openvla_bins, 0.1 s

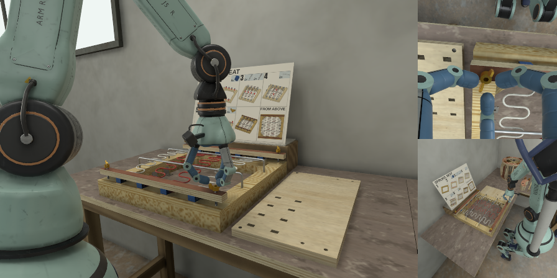R 14 97 573, 5 98 17, -51 -12 85, 23, tips 0 -20 133, 17 10 133, -16 9 132. Base. Camera 283, -4 -98 -18

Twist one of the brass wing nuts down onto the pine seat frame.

128 121 126 128 128 128 41 128 128 128 128 128 128 128 128 128 128 128 128
